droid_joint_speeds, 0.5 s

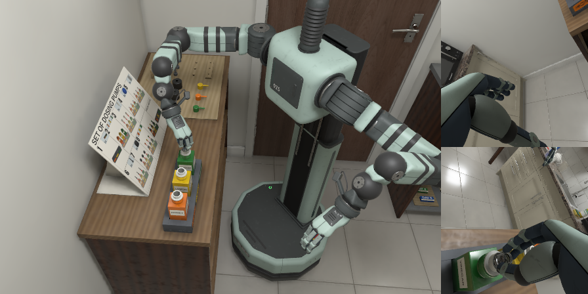R joints 88 42 99 98 66 -19 -119, 468 -92 175, 0 0 -100, -1 100 0, 13, tips 13 25 104, 20 50 106, 5 51 105, -8 35 52. L joints 128 113 76 132 80 7 -74, 341 419 192, 1 0 -100, -100 6 -1, 81, tips 13 10 103, 18 -89 104, 3 -89 105, -11 -90 102. Torso joints 777. Base. Camera 831 685 1067, -38 -57 -73, -84 55 0

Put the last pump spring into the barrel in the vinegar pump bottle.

[-0.03, 0.00, -0.02, 0.00, -0.03, 0.02, -0.02, 1.00, -0.001, -0.002, 0.001, 0.001, 0.002, 0.002, 0.000, 0.000, 0.002, 0.000, -0.002, 0.000, 0.00, 0.00, 0.00, 0.00, 0.00, 0.00, 0.00, 0.00, 0.000, 0.000, 0.000, 0.000, 0.000, 0.000, 0.000, 0.000, 0.000, 0.000, 0.000, 0.000, 0.000, 0.000, 0.000, 0.000]
